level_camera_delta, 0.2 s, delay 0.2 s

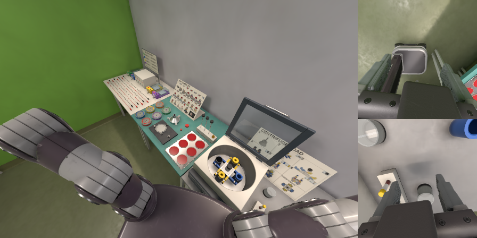R 587 813 49, -1 100 0, 64 0 -77, 68. L -425 661 203, -1 100 0, 43 0 90, 94. Base. Camera 1728, 0 73 68, 100 0 0

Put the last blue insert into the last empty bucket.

R553498483500506500500 L501500500 B500500500
